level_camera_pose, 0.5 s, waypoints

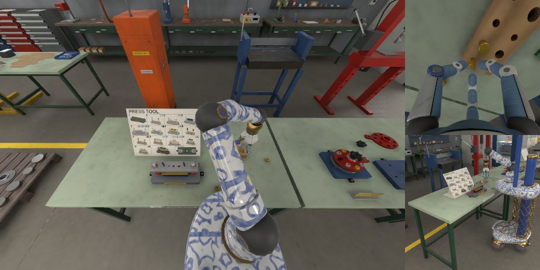R 258 676 470, 0 100 0, -1 0 100, 25, tips 0 -20 147, 18 10 146, -18 10 146. Base. Head 0 50. Camera 1604, 0 76 65, 100 0 0
R564669367500600500499500600025t500500500i500500500m500500500 B500500500 E500500

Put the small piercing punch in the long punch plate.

R564672368500600500499500600024t500503500i498499500m502499500 E499500
